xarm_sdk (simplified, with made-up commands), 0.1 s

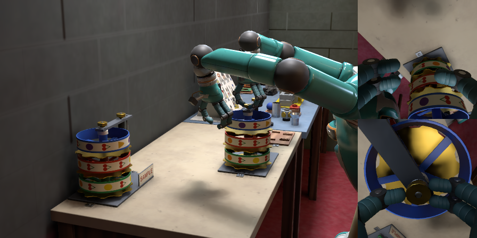R 452 128 223, 0 0 -100, -87 48 0, 27, tips 0 -22 129, 12 21 130, -12 22 130. L 506 329 204, -14 -22 -97, 84 -55 0, 41, tips 0 29 130, 12 -28 131, -12 -28 131. Base. Camera 82 1750 597, 35 -90 -24, -93 -36 -1
right.set_servo_cartesian([452.1, 127.6, 222.6, 179.9, 0.0, -119.0])
right.set_gripper_position(181)
right.move_thumb(0.0, -22.5, 129.1)
right.move_index(11.5, 21.4, 130.2)
right.move_middle(-11.5, 21.5, 130.0)
left.set_servo_cartesian([505.5, 329.3, 204.1, 179.7, 15.2, 56.6])
left.set_gripper_position(273)
left.move_thumb(0.0, 29.3, 129.7)
left.move_index(11.5, -28.3, 130.9)
left.move_middle(-11.5, -28.4, 130.8)
base.move(0.0, 0.0, 0.0)

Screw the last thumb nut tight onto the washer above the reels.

right.set_servo_cartesian([452.1, 127.6, 221.6, 179.9, 0.0, -93.0])
right.set_gripper_position(182)
right.move_thumb(0.0, -22.9, 128.8)
right.move_index(11.5, 20.9, 129.9)
right.move_middle(-11.5, 21.6, 129.9)
left.set_servo_cartesian([505.7, 329.1, 204.0, 179.7, 15.2, 56.6])
left.set_gripper_position(274)
left.move_thumb(0.0, 29.7, 129.7)
left.move_index(11.5, -28.6, 130.8)
left.move_middle(-11.5, -29.1, 130.6)
